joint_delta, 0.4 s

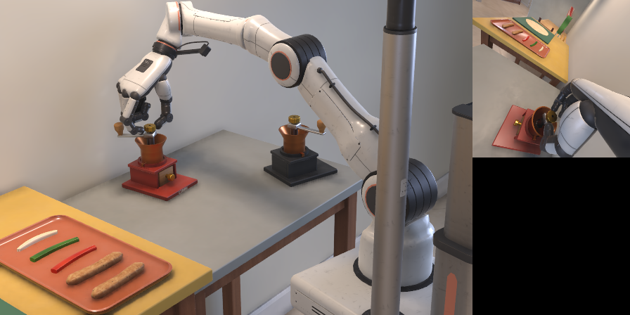R joints -5 47 45 3 107 -126, 723 187 144, 0 0 -100, -9 100 0, 17, tips 24 39 155, 24 94 156, 9 62 105, -14 57 93, -30 55 84. Torso joints 401. Camera -890 1081 866, 74 -53 -40, -59 -80 -3

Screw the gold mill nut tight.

R500494507504491513494t501501499i501492500m500500500r500500500l500500499
